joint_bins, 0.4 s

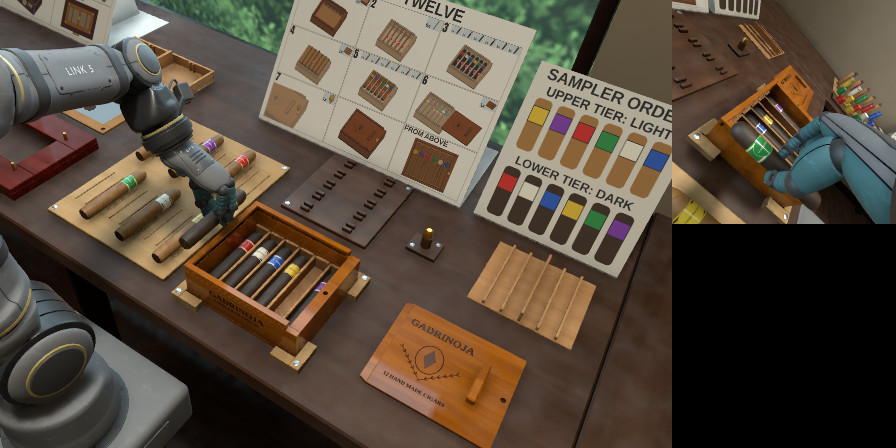R joints 8 -13 24 125 -31 79 115, 337 -16 84, 1 -1 -100, 0 -100 1, 7, tips 12 26 104, 13 55 105, 5 38 53. Torso joints 449. Base. Camera -89 -425 656, 63 33 -71, 53 -85 8

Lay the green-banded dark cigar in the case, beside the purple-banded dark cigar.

152 124 90 135 109 94 86 0 128 128 128 128 128 128 128 128 128 128 128 128 128
